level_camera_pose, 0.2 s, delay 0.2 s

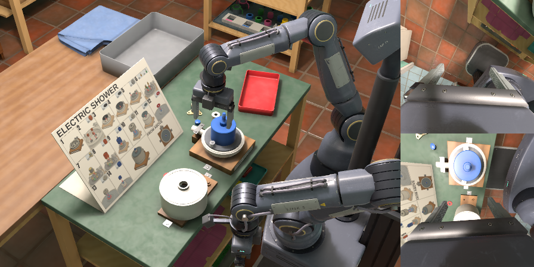R 35 1066 1127, 0 100 0, 91 0 -40, 97. L 104 1165 720, 0 100 0, 14 0 99, 110. Base. Camera 1277, 0 71 71, 100 0 0
R509767532500600500591500460097 L526791430500600500514500599110 B500500500

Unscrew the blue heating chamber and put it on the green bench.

R518778548500600500544500410097
